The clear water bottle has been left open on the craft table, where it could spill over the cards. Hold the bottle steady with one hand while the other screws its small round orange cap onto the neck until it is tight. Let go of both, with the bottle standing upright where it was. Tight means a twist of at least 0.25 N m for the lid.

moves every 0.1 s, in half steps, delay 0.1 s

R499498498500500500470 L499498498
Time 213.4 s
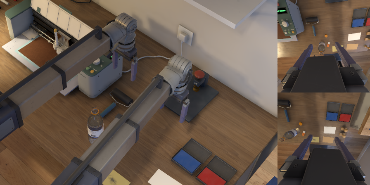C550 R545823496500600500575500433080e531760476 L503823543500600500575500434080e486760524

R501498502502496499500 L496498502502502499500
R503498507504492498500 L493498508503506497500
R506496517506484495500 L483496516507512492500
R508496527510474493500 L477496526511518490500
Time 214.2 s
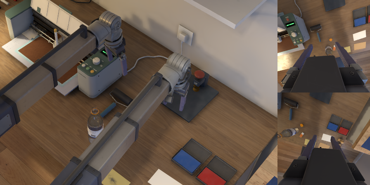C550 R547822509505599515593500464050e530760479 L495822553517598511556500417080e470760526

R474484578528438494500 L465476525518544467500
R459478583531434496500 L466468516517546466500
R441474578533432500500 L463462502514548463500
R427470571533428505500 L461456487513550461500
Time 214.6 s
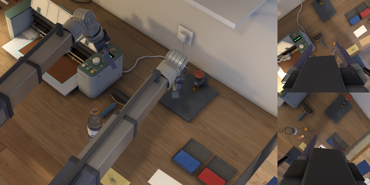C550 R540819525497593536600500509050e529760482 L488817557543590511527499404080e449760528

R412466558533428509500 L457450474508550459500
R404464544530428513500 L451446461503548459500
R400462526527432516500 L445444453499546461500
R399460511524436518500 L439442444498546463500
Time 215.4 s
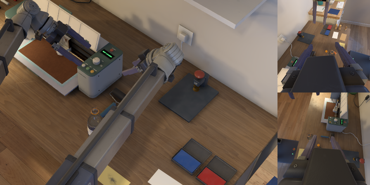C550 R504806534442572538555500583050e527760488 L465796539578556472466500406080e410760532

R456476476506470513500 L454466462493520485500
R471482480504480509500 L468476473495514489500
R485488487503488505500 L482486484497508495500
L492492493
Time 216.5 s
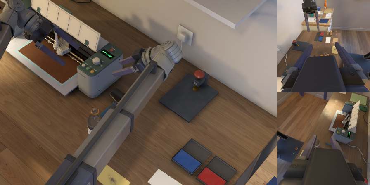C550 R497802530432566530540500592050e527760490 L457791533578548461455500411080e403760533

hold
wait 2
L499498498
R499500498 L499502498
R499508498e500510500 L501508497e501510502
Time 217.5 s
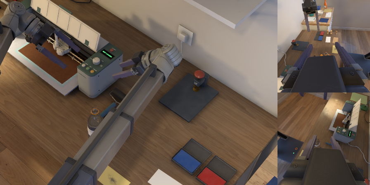C550 R497807530432566530540500592050e527765490 L457796533578548461455500411080e404765533

R499544498e497544499 L499544498e501544502
R499550498e497546499 L501550497e503546501
R499556498e494548501 L501556497e504548500
R501556497e496546500 L501554497e504546500
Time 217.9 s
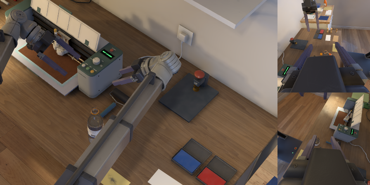C550 R497817530432567530540500592050e526775490 L457806533578549461455500411080e404775533

R501554497e498546501 L499552498e503546501
R501550497e500546500 L499548498e501546502
R499550498e500546500 L499550498e501546502
R501550497e500548500 L499548498e501548502
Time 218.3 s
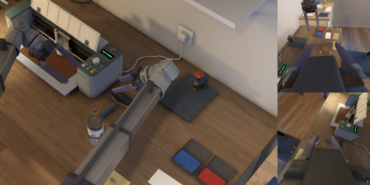C550 R497828530433568530540500592050e526785490 L457817533578550461455500411080e404785532

R501552497e498546501 L501552497e503546501
R501552497e498546501 L501550497e503546501
R499552498e498546501 L501550497e503546501
R499548498e500546500 L499546498e500546504
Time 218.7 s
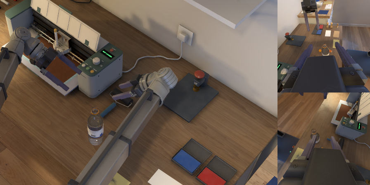C550 R497838530433568530540500592050e526795490 L457827533578550461455500411080e404795532

R499548498e500546500 L499548498e500546504
R501550497e500546500 L499550498e502546504
R502552499e498546501 L499550498e502546504
R502552499e498548501 L501550497e502548504
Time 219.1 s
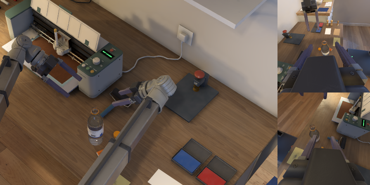C550 R497848530433568530540500592050e526805490 L457837533578550461455500411080e404805532

R499552498e498546501 L501550497e503546503
R499552498e497546499 L502550499e503546503
R499548498e499546498 L500548500e502546504
R501548497e502546499 L499548498e499546503
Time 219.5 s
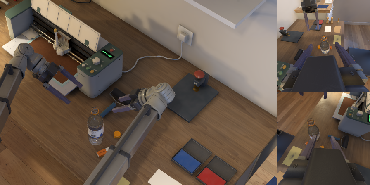C550 R497858530433568530540500592050e526815490 L457847533578550461455500411080e404815533

R501552497e499546498 L499550498e501546502
R501552497e498546501 L499550498e501546502
R500550500e498546501 L499548498e502546504
R500552500e498548501 L499550498e501548502
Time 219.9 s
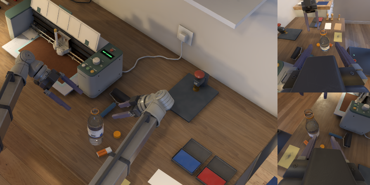C550 R497868530433568530540500592050e526825490 L457856533578550461455500411080e404825532

R499550498e500546500 L501548497e501546502
R499548498e499546498 L501548497e502546504
R501550497e499546498 L501550497e502546504
R501552497e500546500 L500550500e502546504
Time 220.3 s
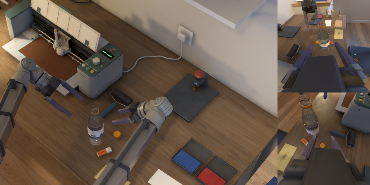C550 R497877530433568530540500592050e526835490 L457866533578550461455500411080e404835532

R501550497e500546500 L500550500e502546504
R500550500e498546501 L499550498e501546502
R500550500e500546500 L499548498e501546502
R499546498e500546500 L499544498e499546503
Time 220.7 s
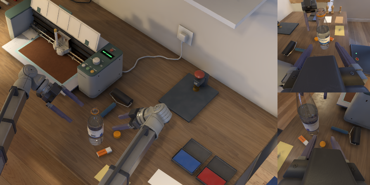C550 R497888530433568530540500592050e526845490 L457877533578550461455500411080e404845532

R501540497e503546497 L499538498e498546505
R501532497e504540498 L501530497e499540503
R499522498e502526499 L502522499e502526504
R499512498e500516500 L502512499e502516504
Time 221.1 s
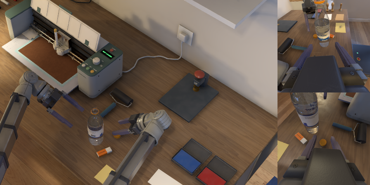C550 R497895530432566530540500592050e527853490 L457884533578548461455500411080e404853533

L499504498
hold
hold
hold
R500504500499500498500
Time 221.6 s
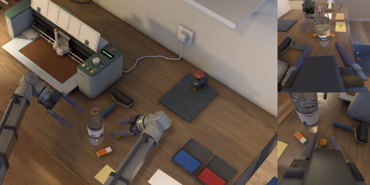C550 R497896530432566530540500592050e527854490 L457884533578548461455500411080e403854533

R500508500497500495500
R498516501495500489500
R500522500493500485500
R500526500494500483500
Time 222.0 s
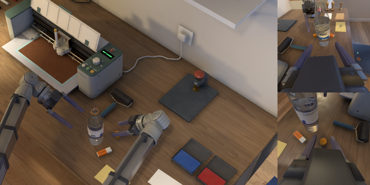C550 R497898530435571528540500592050e524854491 L457884533578548461455500411080e403854533

R500524500494500483500
R497520499495500485500
R499514498495500489500
hold
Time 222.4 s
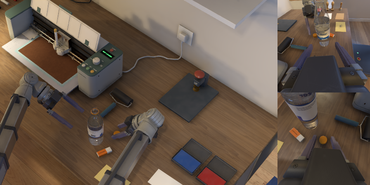C550 R496903531443578525540500592050e520854493 L457884533578548461455500411080e403854533

hold
R499498498
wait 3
R500504500498500496473
R499510498497500493500
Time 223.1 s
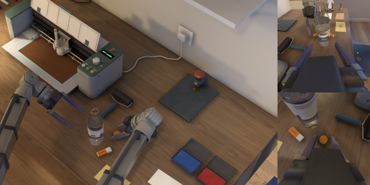C550 R496904530444580524540500592050e519854493 L457884533578548461455500411080e403854533

R499508498
hold
hold
R500500500500500500500
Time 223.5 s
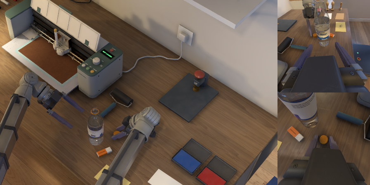C550 R496905530447582523540500592031e518854494 L457884533578548461455500411080e403854533

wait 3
R500500500500500500490
hold
hold
R500496500 L502496499
R500490500e499492498 L502488499e502492504
R499478498e499480498 L499476498e502480504
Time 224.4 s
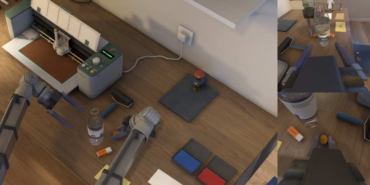C550 R496905531447582523540500592030e518853494 L457884533578549461455500411080e404853533

R501464497e500468496 L499464498e499468503
R501452497e501458497 L499452498e499458503
R502442499e505454496 L502442499e500454504
R499436498e506452495 L499434498e498452505
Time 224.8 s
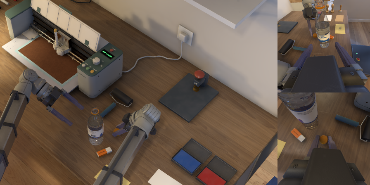C550 R496898531447582523540501592030e518845494 L457877533578548461455500411080e403845533

R499440498e503454497 L499440498e497454503
R499442498e501454497 L499442498e499454503
R500444500e499454498 L502446499502500504500e502454504
R500442500e501454497 L502444499e502454504
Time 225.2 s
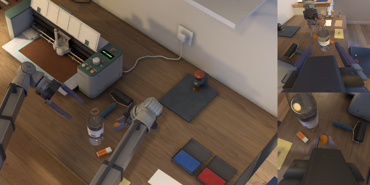C550 R496887530446581523540501592030e518835494 L457866533579547461455500411080e403835533

R499442498e501452497 L501444497e501452502
R501442497e500452496 L499444498e501452502
R501442497e501454497 L499444498e499454503
R500444500e501454497 L499446498e501454502
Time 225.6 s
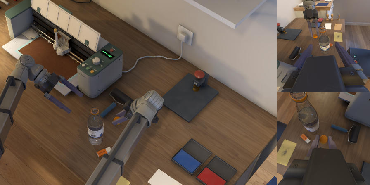C550 R496877530446581523540500592030e519825494 L457856533579547461455500411080e403825533

R499442498e499452498 L501444497e501452502
R499442498e499454498 L501444497e501454502
R501442497e501454497 L502444499e502454504
R500444500e501454497 L499446498e501454502
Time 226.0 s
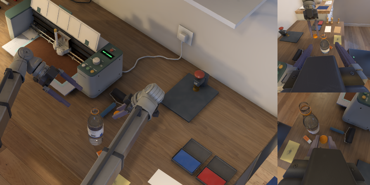C550 R496867531446581523540500592030e519815494 L457846533579547461455500411080e403815533

R499444498e499454498 L499446498e501454502
R499448498e497454499 L499450498e501454502
R501454497e493452499 L501456497e504452500
R500468500e494466501 L501470497e504466500
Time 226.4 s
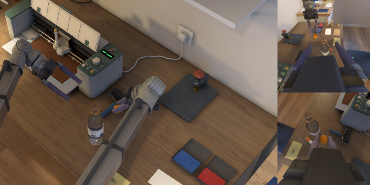C550 R496857530446581523540500592030e518805494 L457836533579547461455500411080e403805533

R500484500 L501484497
R501496497
R501498497
hold
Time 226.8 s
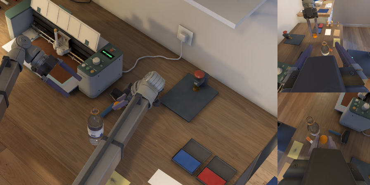C550 R496855531447582523540501592030e518803494 L457834533578548461455500411080e403803533

hold
R497492497503506501500
R492488497504514505500
R486482493505524511500
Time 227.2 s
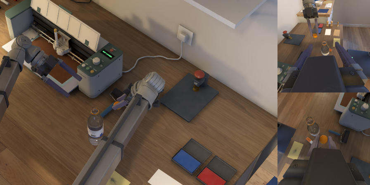C550 R496854530447581526544500590030e517803492 L457834533578548461455500411080e404803533

R479478492509534514500
R473476490509542514500
R469476490510550511500
R467482491508556507500
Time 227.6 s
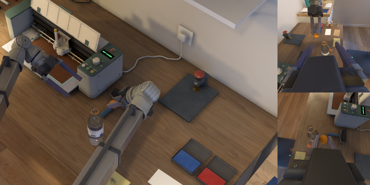C550 R490850529451574545568500573030e510803479 L457834533578548461455500411080e404803533

R465490490506560504500
R464494488503560501500
R464496488503560501500
R466498489501558502500 L500498500
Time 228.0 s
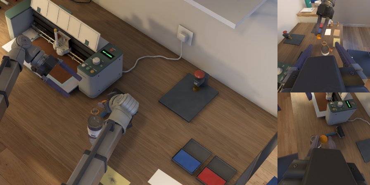C550 R483849527473573563592500539030e490803464 L457834533578548461455500411080e404803533

R468498488500554500500
R473500490500548500500
R478498490500540500500
R484500494500530500500
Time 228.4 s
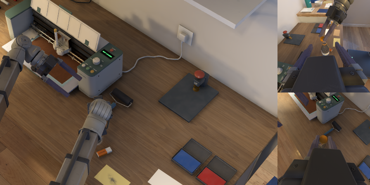C550 R477849526496573569600500506030e473803459 L457834533578548461455500411080e404803533

R489502496498520501500
R495504498
R499506498496502500500
R501508497496500500500
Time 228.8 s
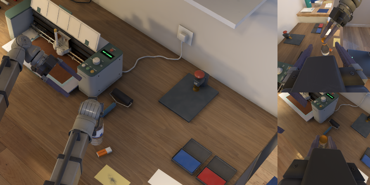C550 R476849525502574567600500497030e469803459 L457834533578548461455500411080e404803533

R499506498496500500500 L501498497
hold
hold
hold
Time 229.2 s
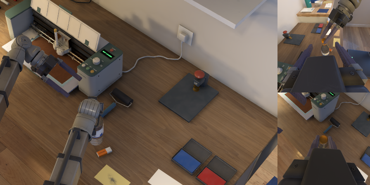C550 R476850525502575566600500497030e469803460 L457834533578548461455500411080e403803533

R501500497500500500500
R502500499498500501500
R502502499
R502504499496500500500
R502506499496500500500
R502506499496500500500
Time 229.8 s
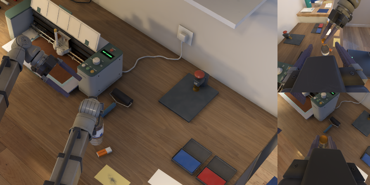C550 R476851525502577564600500497030e469803461 L457834533578548461455500411080e404803533

R501506497496500500500
R499506498494500501500
R500506500494500501500
R502506499496500500500
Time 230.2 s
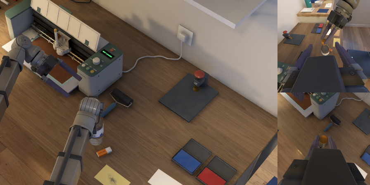C550 R476853525502579561600500497030e469803463 L457834533578548461455500411080e403803533

R501504497
R501502497497500499500
hold
hold
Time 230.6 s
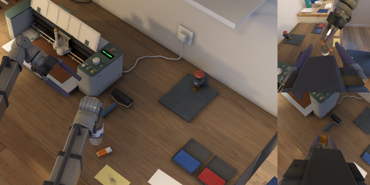C550 R476853526502580560600500497030e469803464 L457833533578548461455500411080e403803533

R501502497
hold
hold
R502498499500500500500
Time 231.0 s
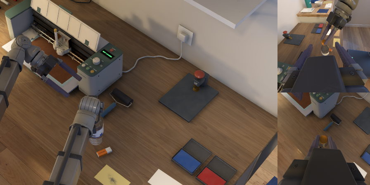C550 R476853525502580560600500497030e469803464 L457833533578548461455500411080e403803533

hold
hold
hold
R502498499500500500500
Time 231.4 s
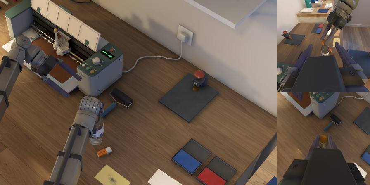C550 R476853526502580560600500497030e469803464 L457834533578548461455500411080e403803533

hold
hold
hold
hold
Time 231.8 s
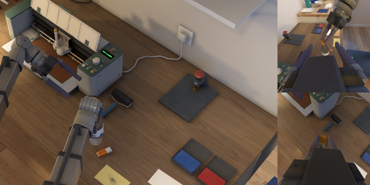C550 R476853526502580560600500497030e469803464 L457834533578548461455500411080e403803533

hold
hold
hold
R502498499500500500520
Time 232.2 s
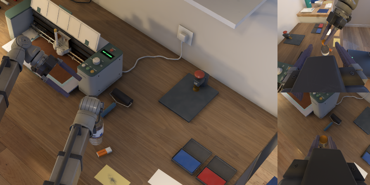C550 R476853526501580560600501497030e469803464 L457834533578548461455500411080e403803533

hold
hold
hold
hold
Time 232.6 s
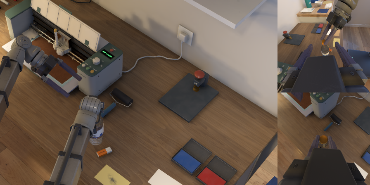C550 R476853526501580560600501497030e469803464 L457834533578548461455500411080e403803533

hold
hold
hold
hold
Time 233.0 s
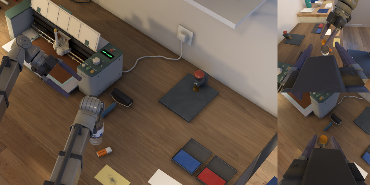C550 R476853526501580560600501497050e469803464 L457834533578548461455500411080e403803533

R501496497502496499500
R503492497506490499500
R505482496513482500500
R506470495521472502500
